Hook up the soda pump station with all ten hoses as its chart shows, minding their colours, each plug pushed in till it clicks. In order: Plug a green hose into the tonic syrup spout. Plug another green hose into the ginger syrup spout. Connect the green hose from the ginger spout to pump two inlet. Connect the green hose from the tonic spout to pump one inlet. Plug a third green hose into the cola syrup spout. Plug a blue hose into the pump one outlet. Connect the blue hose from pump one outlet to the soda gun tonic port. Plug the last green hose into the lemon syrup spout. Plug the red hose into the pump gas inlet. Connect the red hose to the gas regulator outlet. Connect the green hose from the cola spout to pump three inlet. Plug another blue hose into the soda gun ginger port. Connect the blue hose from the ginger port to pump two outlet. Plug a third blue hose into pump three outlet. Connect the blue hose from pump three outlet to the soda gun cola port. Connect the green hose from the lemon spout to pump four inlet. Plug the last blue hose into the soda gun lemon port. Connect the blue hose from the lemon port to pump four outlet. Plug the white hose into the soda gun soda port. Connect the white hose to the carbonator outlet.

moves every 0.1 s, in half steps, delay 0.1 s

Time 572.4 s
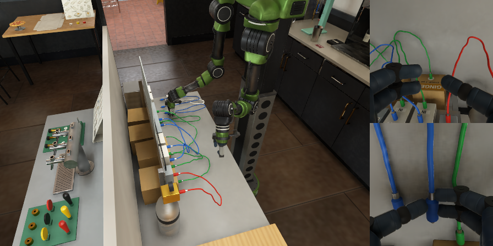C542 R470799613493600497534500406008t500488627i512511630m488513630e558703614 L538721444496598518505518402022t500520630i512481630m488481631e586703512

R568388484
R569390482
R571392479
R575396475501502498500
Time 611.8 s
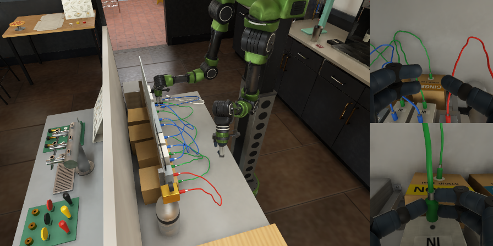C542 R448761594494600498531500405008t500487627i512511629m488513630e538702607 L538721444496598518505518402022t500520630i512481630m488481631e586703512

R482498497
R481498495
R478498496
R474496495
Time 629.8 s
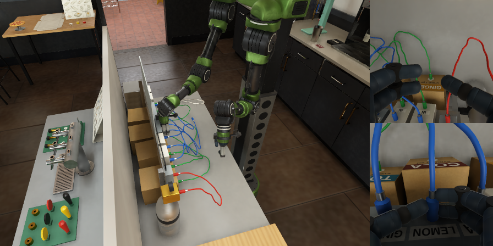C542 R465750508497600492533493406008t500488626i512512629m488513630e521684566 L539721444495598518505518402022t500520630i512481630m488481631e586703512

R487498497
R496498499t500515490
R497498500t500510494i500492495m500490494
Rt500500499i500500499m500499498
Rt500492503i500506501m500505500
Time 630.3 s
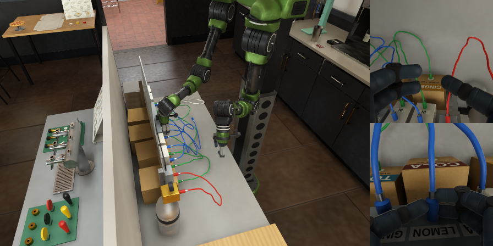C542 R465750508496600491533493406008t500488626i512512629m488514630e521685567 L538721444496598518505518402022t500520630i512481630m488481631e586703512

Rt500491503i500507501m500506500
Rt500492503i500507501
Rt500497502
Rt500500501i500501500
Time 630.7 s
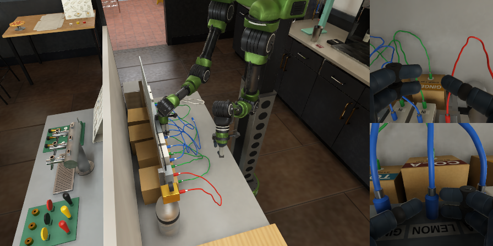C542 R464750507496600491532493406023t500479629i512520630m488519630e521685567 L537721444496598518505518402022t500520630i512481630m488481631e586703512

Rt500501500i500499500m500501501
hold
hold
Rm500499500
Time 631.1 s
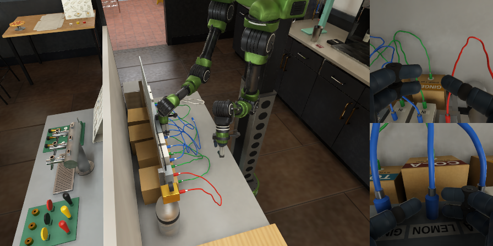C542 R464750507496600491532493406023t500480630i512519630m488520631e521685567 L538721444496598518505518402022t500520630i512481630m488481631e586703513

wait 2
R503496502
R500480503
R504464505499498502500
R529448515492494507500
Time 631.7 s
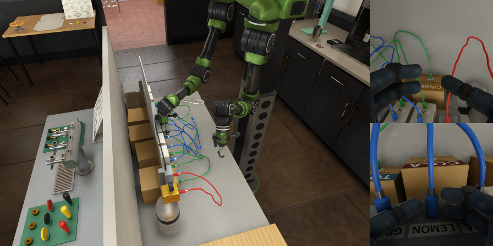C542 R464748507496600491533493406023t500480630i512519630m488519631e521685567 L538721444496598518505518402022t500520630i512481630m488481631e586703512

R562442528483488515500
R583440549473494525500
R585440570464504530500
R570452592461518528500
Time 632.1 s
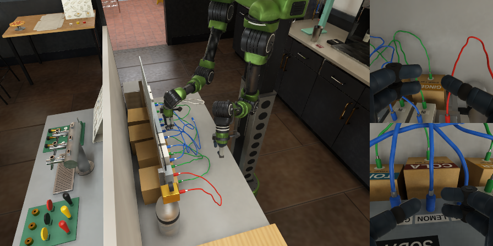C542 R474738512487597480537486408023t500480630i512519630m488519631e535697584 L538721444496598518505518402022t500520630i512481630m488481631e586703513

R551472607463532519500
R521496617467546510500
R496512623470556500500
R488518627472562496500
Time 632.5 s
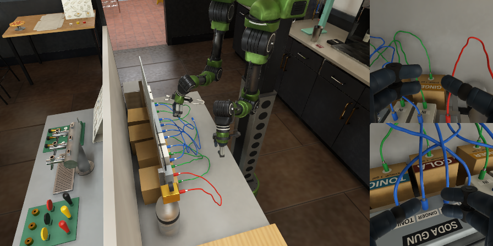C542 R481733528471589464524470408023t500480630i512519630m488519631e546703602 L538721444496598518505518402022t500520630i512481630m488481631e586703512

R494516629474564495500
R507512629475566493500
R520506629475566493500
R534500627476568495500
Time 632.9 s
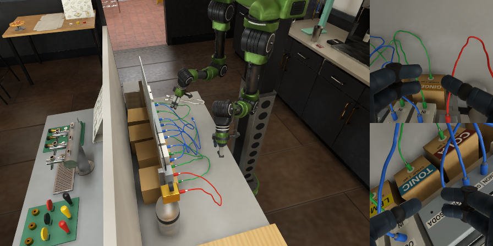C542 R479736551460584462487454412023t500480630i512519630m488519631e557703617 L538721444496598518505518402022t500520630i512481630m488481631e586703512

R540496625478570496500
R550492619478572493500
R559488614478572493500
R573486602480566493500
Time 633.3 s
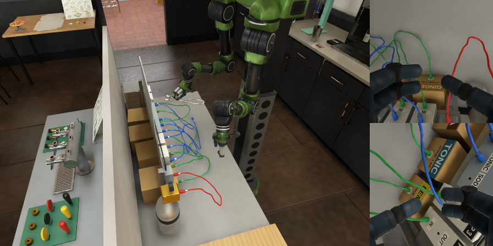C542 R486735577447580472447443438023t500480630i512519630m488519631e578699629 L538721444496598518505518402022t500520630i512481630m488481631e586703512

R587486590485558493500
R599496578488552486500
R602508571493548477500
R587540557499534472500
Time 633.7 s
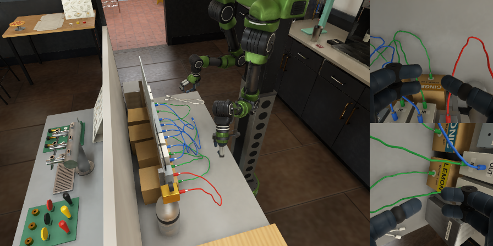C542 R501734593445582484425443467023t500480630i512519630m488519631e597690634 L538721444496598518505518402022t500520630i512481630m488481631e586703512

R565572540508518470500
R539604522510506470500
R515620509510500470500
R500626503510500470500
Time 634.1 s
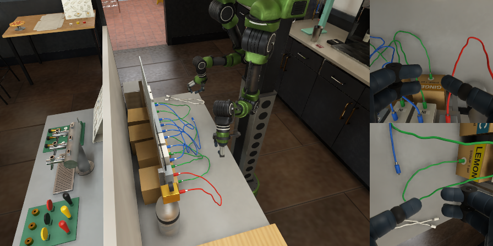C542 R513748600459591493413458474023t500480630i512519630m488519631e599690631 L538721444496598518505518402022t500520630i512481630m488481631e586703512

R497628500510500470500
R497628500512502469500
R497628500510502467500
R496626499511500466500
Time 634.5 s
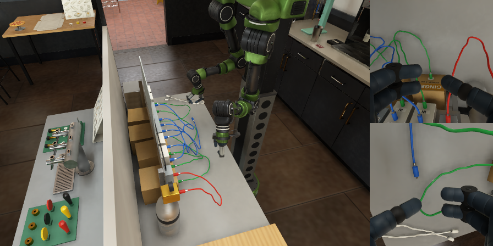C542 R512771601476597500406477473023t500480630i512519630m488519631e586697626 L538721444496598518505518402022t500520630i512481630m488481631e586703512

R497624498511500466500
R498612499509500472500
R500594500506500482500
R502560501
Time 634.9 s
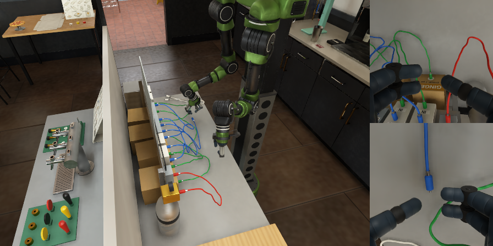C542 R512793600495600507404498472023t500480630i512519630m488519631e570702619 L538721444496598518505518402022t500520630i512481630m488481631e586703512

hold
hold
hold
hold
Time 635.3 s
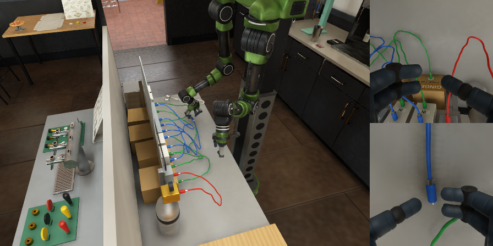C542 R512799600498600508404500472023t500480630i512519630m488519631e567702618 L538721444496598518505518402022t500520630i512481630m488481631e586703512

R500518503
R500538503
R500546503
R502540504
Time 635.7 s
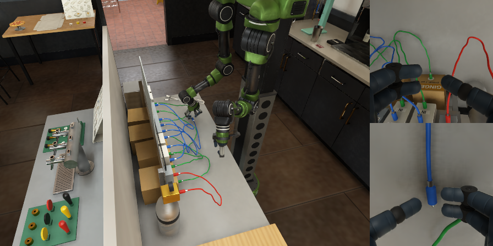C542 R512802601497600508404500472023t500480630i512519630m488519631e566702618 L538721444496598518505518402022t500520630i512481630m488481631e586703512

R500532503
R502526501
R502518501
R502508501
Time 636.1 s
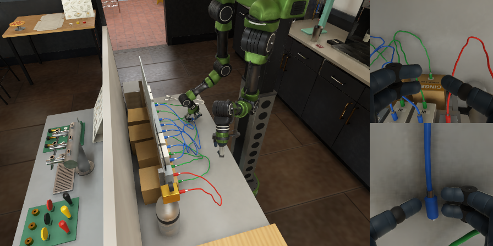C542 R512809601498600508404500472022t500480629i512519630m488519631e562703616 L538721444496598518505518402022t500520630i512481630m488481631e586703512

hold
Rt500504501i500495500m500495500
hold
Rt500504501i500495500m500495500
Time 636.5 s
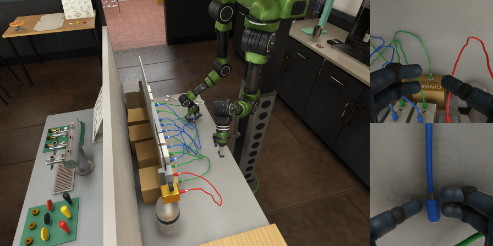C542 R513809601498600508404500472018t500482629i512517630m488517631e562703616 L538721444496598518505518402022t500520630i512481630m488481631e586703512

Rt500504501i500495500m500495500
Rt500499501i500495500m500499500
Ri500495500
Rt500503499i500498499m500496498
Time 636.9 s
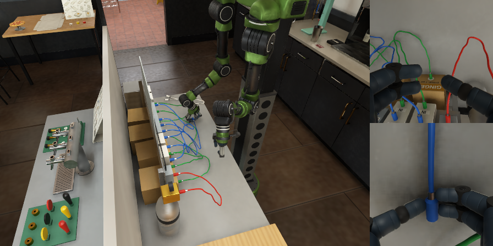C542 R512809601498600508404500472011t500485629i512513630m488514631e562703616 L538721444496598518505518402022t500520630i512481630m488481631e586703512

Rt500511494i500494496m500490495
Rt500518489i500490493m500486492
Rt500518488i500488492m500485491
Ri500487493
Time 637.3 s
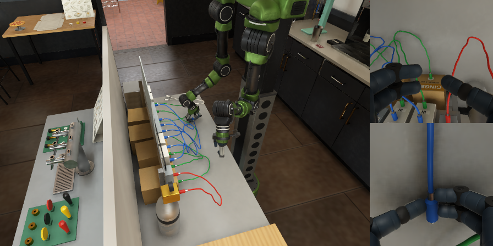C542 R512809601498600507404500472008t500487627i512511629m488513630e562703616 L538721444496598518505518402022t500520630i512481630m488481631e586703512

hold
hold
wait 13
R500492500
R500480500
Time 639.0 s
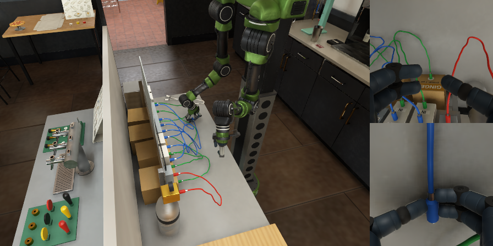C542 R512809601497600507404500472008t500488627i512511629m488513630e562703616 L538721444496598518505518402022t500520630i512481630m488481631e586703512

R502468501498498499500
R502456501498494499500
R503428502500478500500
R502398501500462503500
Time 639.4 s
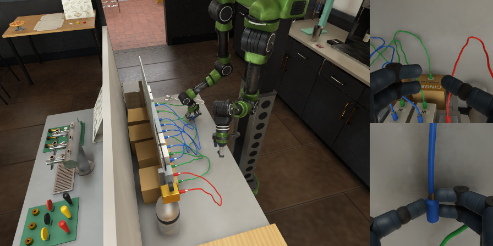C542 R512801601497600507406500467008t500488626i512511630m488513630e567702618 L538721444496598518505518402022t500520630i512481630m488481631e586703512

R504380501497450510500
R504372501493444520500
R506372502492440524500
R505370504495438524500
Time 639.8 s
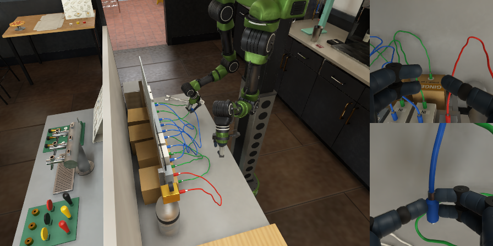C542 R512779601487599501422490439008t500488626i512511630m488513630e580698626 L538721444496598518505518402022t500520630i512481630m488481631e586703512

R502372504499436522500
R493374502501432518500
R473384499507428513500
R450398497513426510500
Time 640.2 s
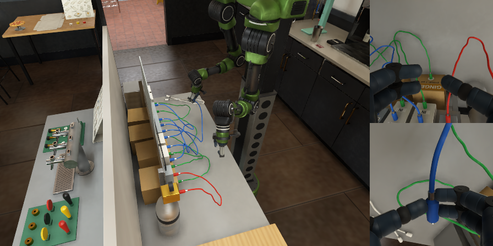C542 R511757601477597493455482413008t500488626i512511630m488513630e589694635 L538721444496598518505518402022t500520630i512481630m488481631e586703512

R418424492519432502500
R393450491520442493500
R376472490521454483500
R371486491517462478500
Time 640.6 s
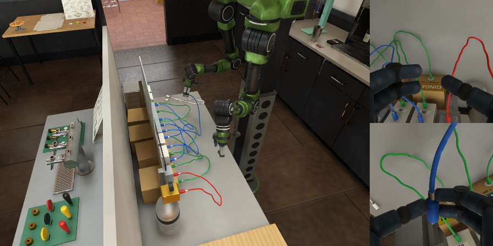C542 R494746599482598495490493401008t500488626i512511630m488513630e577700626 L538721444496598518505518402022t500520630i512481630m488481631e586703512

R371494491513464480500
R372496492508462483500
R374498494505458491500
R379498493502454497500
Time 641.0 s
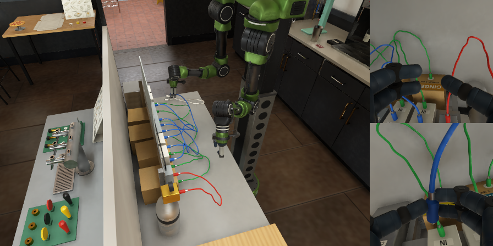C542 R470745597495600499514499401008t500488626i512512630m488513631e554703613 L538721444496598518505518402022t500520630i512481630m488481631e586703512

R399502490500466500500
R423506489500480500500
R445508490
R460508492500498503500
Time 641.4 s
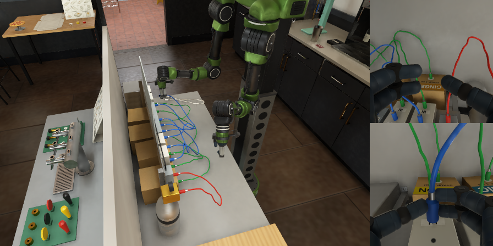C542 R454746595496600498529500404008t500488626i512512630m488513631e542703609 L538721444496598518505518402022t500520630i512481630m488481631e586703512

R478504496
hold
hold
hold
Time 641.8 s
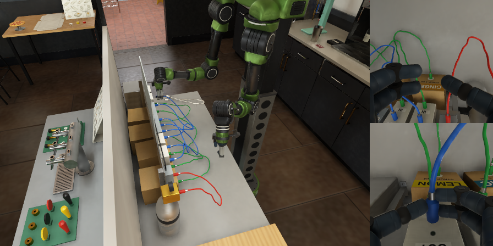C542 R451747595495600498529500404008t500488626i512512630m488513631e539702608 L538721444496598518505518402022t500520630i512481630m488481631e586703512

hold
R490500500500498500500
R480500497500496497500
R477498497
